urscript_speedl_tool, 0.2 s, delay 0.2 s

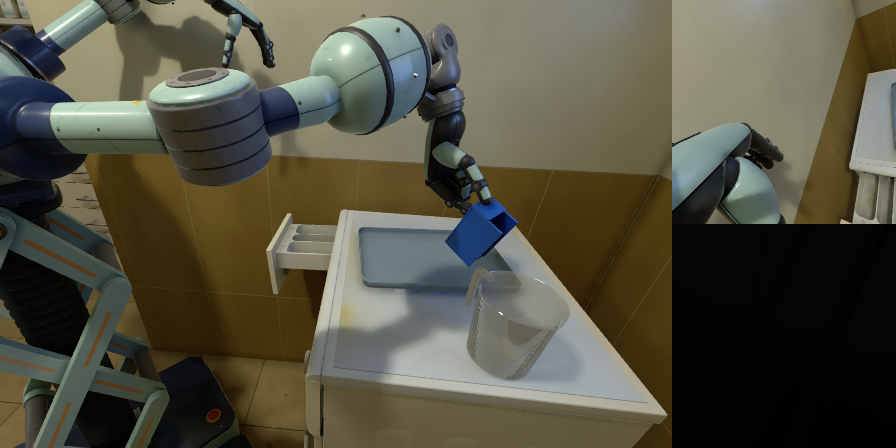R 205 182 399, 52 43 -74, -12 89 44, 3, tips 15 34 124, 16 59 125, 7 45 63, -10 42 56. L -206 34 847, 0 100 0, -76 0 -65, 96, tips 15 12 123, 21 -106 124, 4 -106 125, -13 -107 122. Camera 1312, 1 49 87, 100 -3 0

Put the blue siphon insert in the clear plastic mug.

speedl(in_tool([-0.090, 0.024, 0.103, 0.12, -0.22, -0.41]), a=5) # right
rq_move(255) # right
set_thumb([0.000, 0.000, 0.000]) # right
set_index([0.000, 0.000, 0.000]) # right
set_middle([0.000, 0.000, 0.000]) # right
set_ring([0.000, 0.000, 0.000]) # right
speedl(in_tool([0.000, 0.000, 0.000, 0.00, 0.00, 0.00]), a=5) # left
rq_move(0) # left
set_thumb([0.000, 0.000, 0.000]) # left
set_index([0.000, 0.000, 0.000]) # left
set_middle([0.000, 0.000, 0.000]) # left
set_ring([0.000, 0.000, 0.000]) # left
